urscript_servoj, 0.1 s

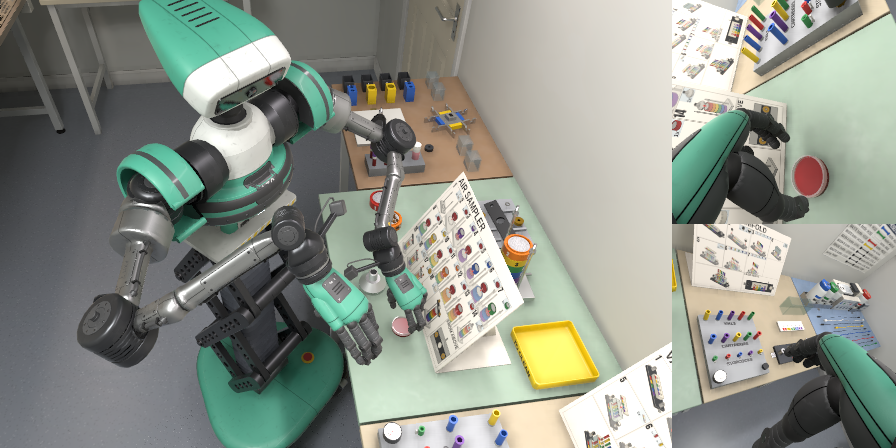R joints 82 57 -52 114 -113 97 -132, 475 -214 408, 0 0 -100, 100 0 0, 96, tips 15 -12 123, 21 106 124, 4 106 125, -13 107 122, -28 104 102. L joints 47 43 -75 113 21 -68 52, 443 88 63, 4 13 -99, -95 32 0, 65, tips 15 -6 125, 24 -87 125, 7 -87 125, -10 -41 66, -22 -39 60. Torso joints 375. Base. Camera 751 -634 1188, -40 56 -72, 80 60 2
servoj([1.4264, 0.9937, -0.9063, 1.9978, -1.9641, 1.6884, -2.3036]) # right
rq_move(0) # right
set_thumb([0.015, -0.012, 0.123]) # right
set_index([0.021, 0.106, 0.124]) # right
set_middle([0.004, 0.106, 0.125]) # right
set_ring([-0.013, 0.107, 0.122]) # right
set_little([-0.028, 0.104, 0.102]) # right
servoj([0.8212, 0.7583, -1.3070, 1.9749, 0.3737, -1.1919, 0.9144]) # left
rq_move(81) # left
set_thumb([0.015, -0.006, 0.125]) # left
set_index([0.024, -0.087, 0.125]) # left
set_middle([0.007, -0.087, 0.125]) # left
set_ring([-0.010, -0.041, 0.066]) # left
set_little([-0.022, -0.039, 0.060]) # left
set_torso([0.375])
set_base([0.000, 0.000, 0.0000])

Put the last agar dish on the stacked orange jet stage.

servoj([0.8202, 0.7574, -1.3070, 1.9694, 0.3733, -1.1872, 0.9122]) # left
rq_move(82) # left
set_thumb([0.015, -0.007, 0.124]) # left
set_little([-0.021, -0.039, 0.060]) # left
set_base([0.000, 0.000, 0.0002])
